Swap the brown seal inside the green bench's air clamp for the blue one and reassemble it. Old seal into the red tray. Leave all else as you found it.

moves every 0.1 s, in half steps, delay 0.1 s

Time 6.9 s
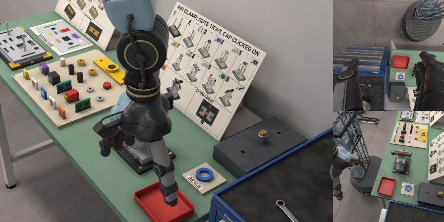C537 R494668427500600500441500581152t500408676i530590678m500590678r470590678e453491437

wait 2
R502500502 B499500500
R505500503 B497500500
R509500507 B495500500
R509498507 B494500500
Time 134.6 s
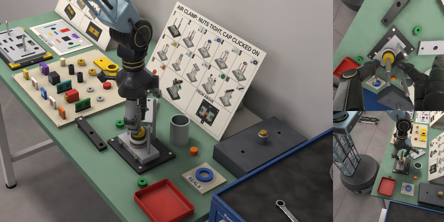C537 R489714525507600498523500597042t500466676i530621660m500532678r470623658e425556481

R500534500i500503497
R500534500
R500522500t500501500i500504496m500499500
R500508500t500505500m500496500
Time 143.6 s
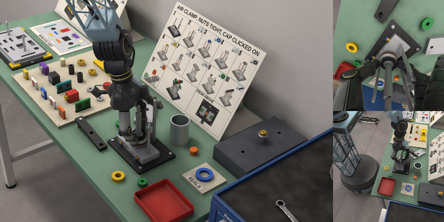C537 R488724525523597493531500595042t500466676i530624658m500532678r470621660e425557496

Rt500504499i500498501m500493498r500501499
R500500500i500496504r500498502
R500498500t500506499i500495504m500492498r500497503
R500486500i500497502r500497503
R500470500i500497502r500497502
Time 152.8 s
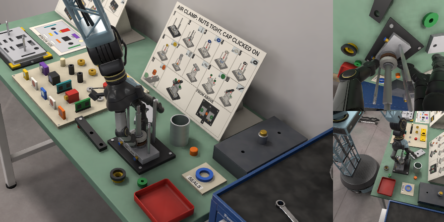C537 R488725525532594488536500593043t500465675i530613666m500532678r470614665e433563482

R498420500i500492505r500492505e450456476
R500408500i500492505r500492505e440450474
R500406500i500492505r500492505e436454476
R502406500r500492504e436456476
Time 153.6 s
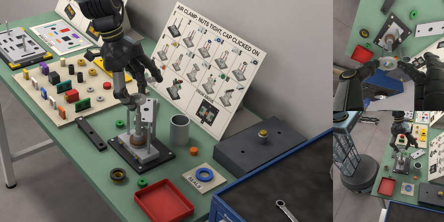C537 R487692523533594489532500595043t500465675i530599675m500532678r470598675e409545473

R475518437500446500500e462486457
R473540433500438500500
R475552433500434500500
R475560437500432500500
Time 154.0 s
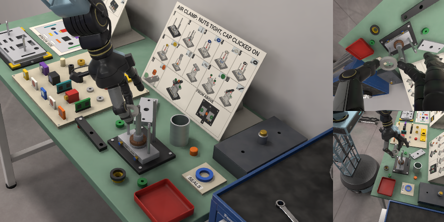C537 R482696511535594502493500600043t500465675i530599675m500532678r470594676e401542464

R481562446500434500500
R484564456500438500500e537552390
R485564462500440500500e542566377
R487566465502444502500e542568395
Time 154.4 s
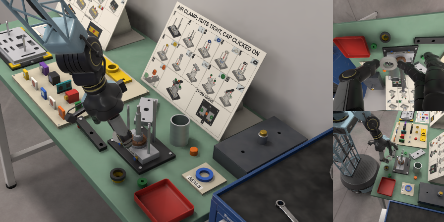C537 R477709501530594517448501585043t500465675i530599675m500532678r470594676e406549446

R492570471502448500500e544566423
R494566483500458500500e544558450
R497550490500476500500
R499528496
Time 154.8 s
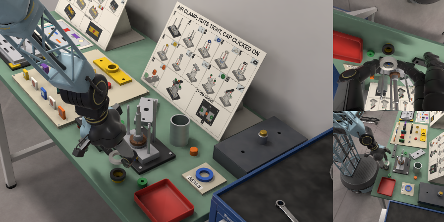C537 R475723496522594527422500563043t500465675i530599675m500532678r470594676e415562428

R498512500
hold
hold
hold
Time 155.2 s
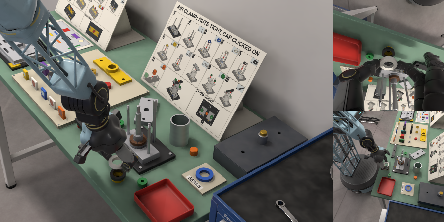C537 R475726495521594527422500562043t500465675i530599675m500532678r470594676e418564429

R500514500
R500526498
R502536500
R502536500e534502556
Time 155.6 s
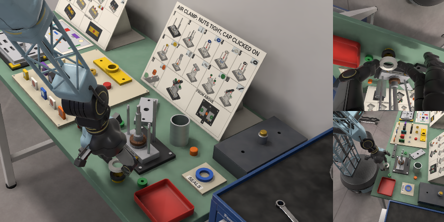C537 R475729495521594527422500562043t500465675i530599675m500532678r470594676e420564432

R500530500e527508533
R498518498e515512504
R500508498e505508491
R500502500e501504494
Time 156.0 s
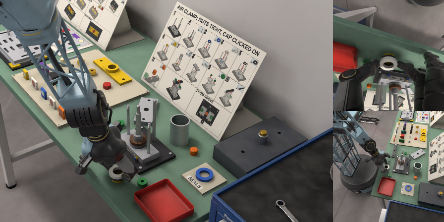C537 R475735495521594527422500562043t500465675i530599675m500532678r470594676e426566439

Re500500498
Re500500500
Re500500498
Re500500500
Rt500507499m500490498
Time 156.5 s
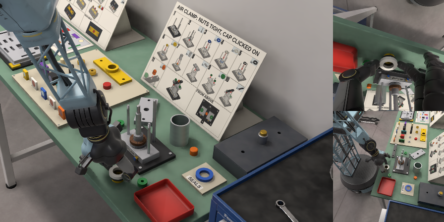C537 R475735495521594527422500562043t500465675i530599675m500532678r470594676e426566438

Rt500503499m500496499
Rt500499500m500501500
hold
Rt500499500
Rt500499500m500501500
Rt500497500i500503498m500503500r500504498
Rt500495500m500505500
Rt500496500i500504498m500503500r500505498
Ri500513492m500502500r500513493
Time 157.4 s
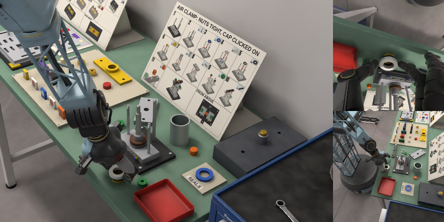C537 R475735495521594527422500562053t500461675i530601674m500537678r470597674e426566438

Ri500515490r500515491
R498494500i500513491r500516490e495492509
R500484500i500512490r500512492e489482520
R500478500i500509493r500509494e485482508
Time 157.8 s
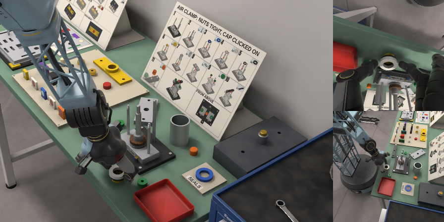C537 R475734495521594527422500562055t500460675i530616664m500538678r470614665e426566439

R500478502i500507494r500507494e483494478
R500480500r500506495e480502460
R500480500r500505496e481502464
R500466502500504500500i500502498r500503498e470490474
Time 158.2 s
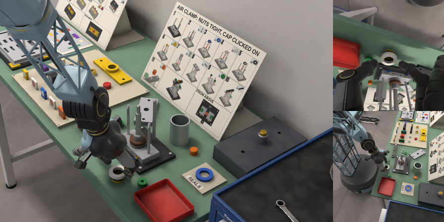C537 R475729495521594527422500562055t500460675i530623659m500538678r470623658e422564436

R501432506500514500500
R504402514502526498500e425446496
R507396523502540498500e424440518
R510404531502548498500e432444534
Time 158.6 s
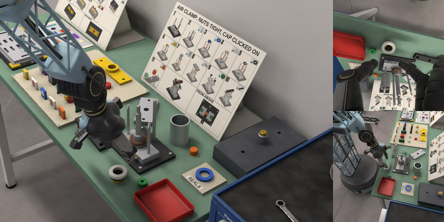C537 R476714497526594524431500572055t500460675i530622659m500538678r470625657e411557433

R516410540502552498500
R519410548502552498500
R522424562502550498500e465456583
R525446567502546498500e496482557
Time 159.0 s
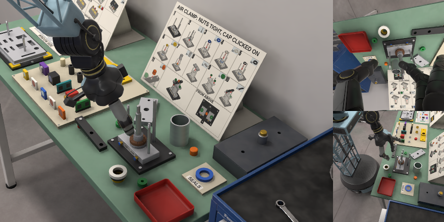C537 R479695505534593513462500593055t500460675i530622659m500538678r470625657e398544447

R529470565502542498500e525502537
R524504555500538498500e554520525
R519532548500534498500e573536518
R516548540500534498500e586548510
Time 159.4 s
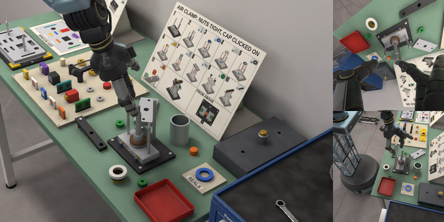C537 R485692518538592503492500600055t500460675i530622659m500538678r470625657e402544456

R512562531499536496500e593556514
R509574523499540496500e593556530
R507584519499540496500e589558544
R504590516500536498500e585562547
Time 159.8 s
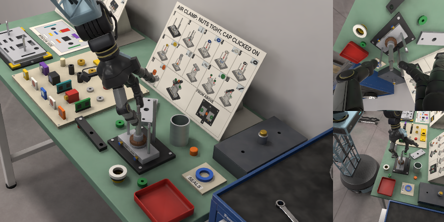C537 R487705524539592492519500598055t500460675i530622659m500538678r470625657e421555459

R501588508500530498500e576564538
R500566502500518498500e554550523
R498540500
R498516498
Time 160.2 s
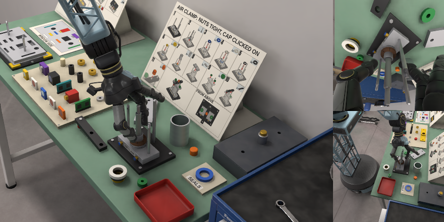C537 R488721525538591485537500593055t500460675i530622659m500538678r470625657e436567467

R498506498
hold
hold
hold
R500520500
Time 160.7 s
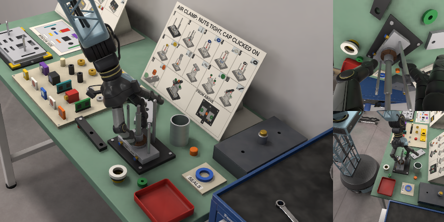C537 R488722525538591485536500593055t500460675i530622659m500538678r470625657e437569467

R502536500
R502538502
R500522502
hold
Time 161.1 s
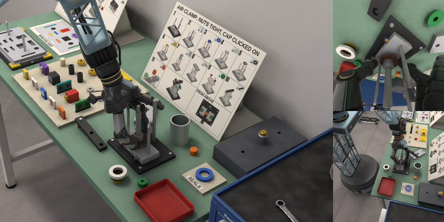C537 R488728525538591485536500593055t500460675i530622659m500538678r470625657e441572468

hold
R500500500
Rt500503500
Rt500504500
hold
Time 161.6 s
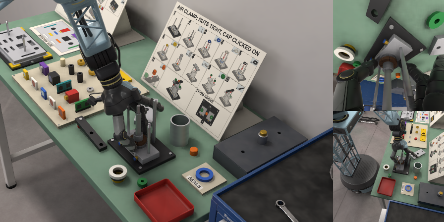C537 R488729525538591485536500593054t500461675i530622659m500538678r470625657e442573469

Rt500504500
Rt500504500
Rt500504500
Rt500500501i500502498m500498500
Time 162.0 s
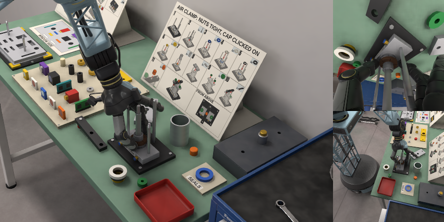C537 R488729525538591485536500593050t500464675i530622659m500538678r470625657e442573469

Rt500502500i500500499m500493499r500497503
Rt500505499i500496503m500489498r500493506
Rt500507498i500493505m500490498r500493506
Rt500509498i500494505m500490498r500492506
Ri500496503r500492506
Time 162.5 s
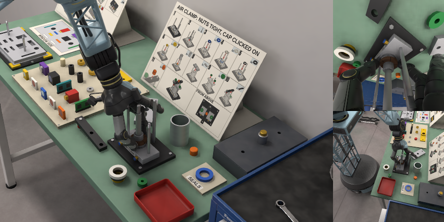C537 R488729525538591485536500593044t500466676i530614666m500533677r470619662e442573469

R500492500i500498501r500492506
R500476500m500490498r500492505
R500450500r500492505e468466488
R500422500i500502498r500492505e449448485
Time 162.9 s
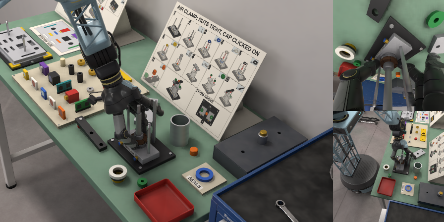C537 R488727525538591485536500593043t500467675i530606672m500533677r470610668e440572469

R500406500r500492504e436438487
R500400500e430436487
R500402500e430442487
R500402500r500495502e430446487
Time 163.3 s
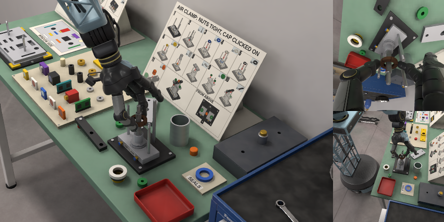C537 R488709525538591486536500593043t500467675i530602674m500534677r470600674e428560466

R504414487500500502500e437456480
R512432468501498504500e447468469
R524460440501494506500e453476466
R535484415504490512500e458480473
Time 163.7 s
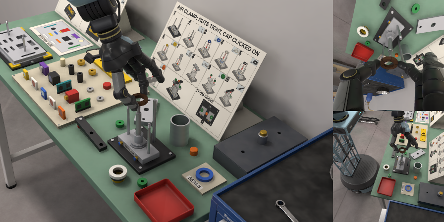C537 R489691522538592486535500594043t500467675i530602674m500534677r470596676e415550461

R539504400504486514500e475492463
R540518398504484514500
R539532398504484516500
R537542402504486516500
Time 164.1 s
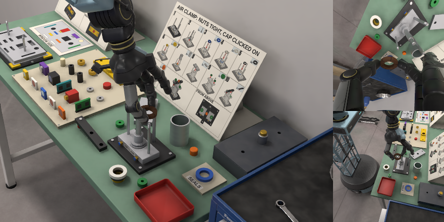C537 R496691504531595491526500596043t500467675i530602674m500534677r470595676e409549453

R536550406504486514500e533562405
R534558413502484514500
R531570417502484514500
R529578429502484514500
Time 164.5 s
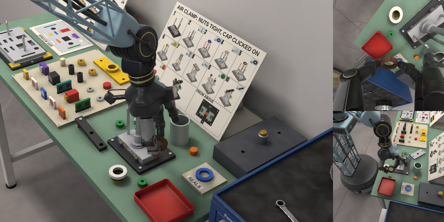C537 R503701484520598497515500599043t500467675i530602674m500534677r470595676e416561433

R522584442500486514500e548582441
R516588457500488512500
R510580472
R505556489500496502500
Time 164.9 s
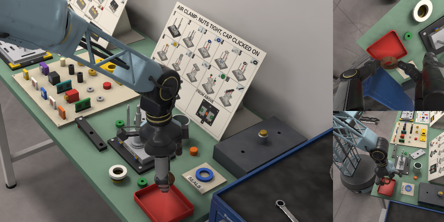C537 R507719471510600500505500600043t500467675i530602674m500534677r470595676e426578420

R500530498
hold
hold
hold
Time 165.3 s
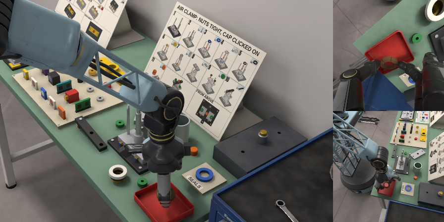C537 R508727470509600500503500600043t500467675i530602674m500534677r470595676e430583419

hold
R494514503
R489528506
R491538505e516520502
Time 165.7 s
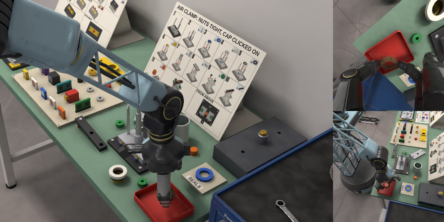C537 R508728470509600500503500600043t500467675i530602674m500534677r470595676e430583420

R498540502e518524500
R500534500e516520500
R500520500e510512501
R498508500
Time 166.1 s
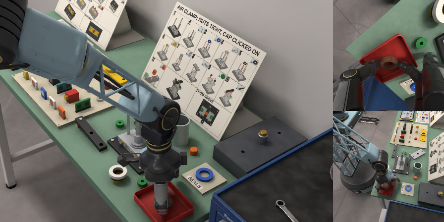C537 R507736470509600500503500600043t500467675i530602674m500534677r470595676e433587420

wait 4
R500502500
hold
hold
R500504500
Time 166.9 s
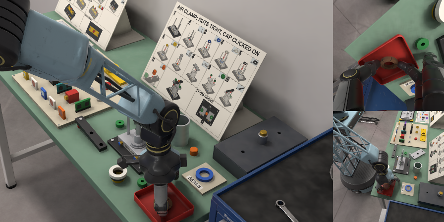C537 R506737470509600500503500600043t500467675i530602674m500534677r470595676e434588420

R500506500
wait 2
R498504500
R498502500t500505499i500505497m500491498
Rt500502500i500502499m500497500
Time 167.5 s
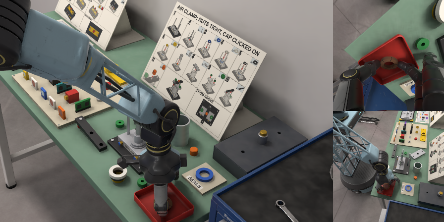C537 R506737470509600499503500600043t500467675i530602674m500534677r470595676e434587420

R500502500t500499500i500501500m500501500
hold
Rt500499500m500501500
Rt500498500i500498501
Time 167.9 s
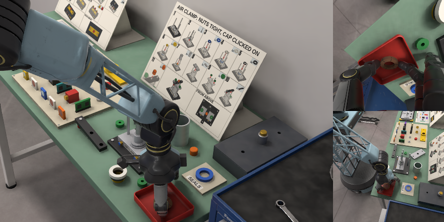C537 R506737470509600500503500600046t500467675i530602674m500536678r470595676e434587420

Rt500495500i500503499m500502500r500505497
Rt500495500
Rt500495500i500503498m500502500r500505498
Ri500502499m500502500
R500496500t500497500
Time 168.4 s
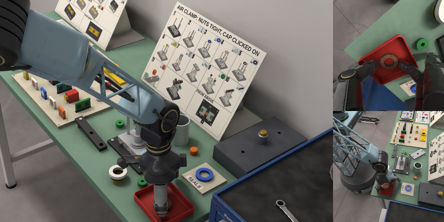C537 R506737470509600500503500600050t500463675i530604673m500537678r470600673e434587420

R500474500m500502500
R500448502500496500500i500508495m500501500r500506496
R509424507500476502500t500500501i500512492m500499501r500515491e472478484
R520420515499452504500i500519485r500523484e478498473
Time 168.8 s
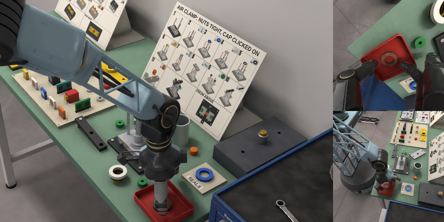C537 R506732470509600500502500600054t500461675i530606672m500539677r470602673e432584420

R540438525499434504500t500504501m500496501e500524474
R552458537499424504500t500507500m500493500e524546485
R561480546497418506500t500510500m500490500e546562498
R565496550497416505500t500502500m500497499r500501499e558572512
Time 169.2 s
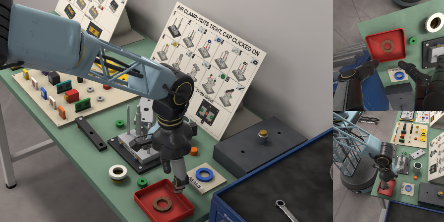C537 R513718475506600502460500592048t500463676i530623658m500535678r470624658e431588415

R570512551497416505500t500505499i500497503m500493498r500498502e563576522
R568524551496414503500t500502500i500501500m500498500r500500499e567580531
R561536548496422501500t500501500m500500501e561576536
R552548539496440501500t500503500i500500499m500497500r500499500
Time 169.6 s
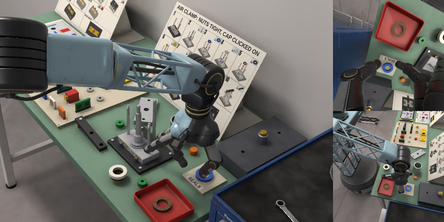C537 R527719485500600502414499552035t500469676i530624658m500528677r470624658e443603419

R536546527496462499500t500501500i500501499m500499500r500503497
R518536514t500500501i500501499
R503520504t500503499i500502498m500495499r500504496
Rt500501500i500503497m500499500r500505495
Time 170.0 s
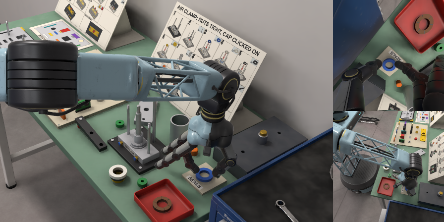C537 R535728491499600499403499523033t500470676i530622660m500527678r470620661e452614425

Rt500502500m500499500r500505496
Rt500504499i500502498m500495499r500504497
R500500500t500499500i500504497m500500501r500505495
R500504500t500500501i500505496m500501500
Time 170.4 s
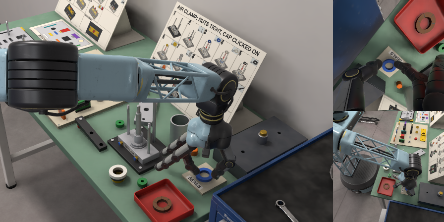C537 R535729491500600500403500524029t500472676i530621660m500524677r470621660e452614425

R496514503t500499501i500504496m500503501
R494526503
R494534503i500501499e505522495
R499530506i500504497e508524499
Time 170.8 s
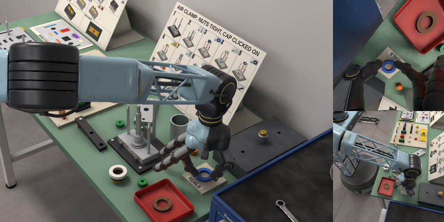C537 R534732492500600500403500524030t500472676i530623659m500525678r470624657e452615426

R503516520i500504496e510514511
R506504531i500502498
R507502537
R509502535
